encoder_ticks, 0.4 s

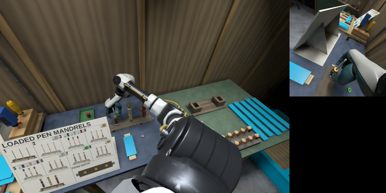R joints 17 42 84 78 -89 -45, 430 -372 930, -20 17 -96, 64 77 0, 18, tips 15 24 124, 15 70 125, 6 43 74, -10 40 66, -21 39 60. Torso joints 447. Base. Head -58 45. Camera 35 -75 1552, 38 -60 -71, -85 -53 0
2237,2522,3009,2938,1035,1536,18,15,24,124,15,70,125,6,43,74,-10,40,66,-21,39,60,447,0,0,2048,1390,2558

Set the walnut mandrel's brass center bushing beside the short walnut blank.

2236,2518,3005,2932,1037,1530,18,15,24,124,15,70,125,6,43,74,-10,40,65,-21,39,60,447,0,0,2048,1390,2558
